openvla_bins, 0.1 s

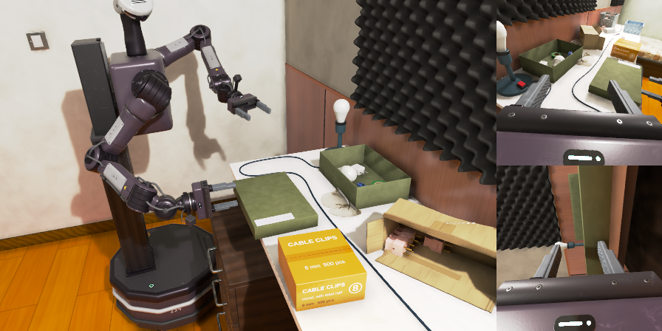R -48 91 1144, 97 -17 19, 7 89 45, 56. L 36 -194 1370, 63 49 -60, -78 33 -54, 90. Camera 1388, -7 -89 -45

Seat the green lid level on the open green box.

131 128 129 128 128 128 129 128 128 128 128 128 128 209
